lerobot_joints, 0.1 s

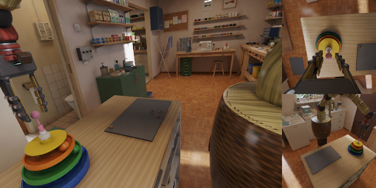R joints -24 38 20 65 0 57 16, 695 296 275, 0 0 -100, 14 -99 0, 46. Torso joints 412. Base. Camera 174 428 458, 53 -76 -37, -84 -54 -10
{"j1.pos": -23.9, "j2.pos": 37.8, "j3.pos": 19.7, "j4.pos": 64.9, "j5.pos": 0.1, "j6.pos": 57.5, "j7.pos": 16.0, "grip.pos": 35, "t1.pos": 411.7, "forward.pos": 0.0, "left.pos": 0.0, "turn_left.pos": 0.0}

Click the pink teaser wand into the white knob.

{"j1.pos": -24.0, "j2.pos": 33.2, "j3.pos": 19.6, "j4.pos": 67.9, "j5.pos": 0.1, "j6.pos": 59.0, "j7.pos": 16.0, "grip.pos": 37, "t1.pos": 411.9, "forward.pos": 0.3, "left.pos": -0.1, "turn_left.pos": 0.0}
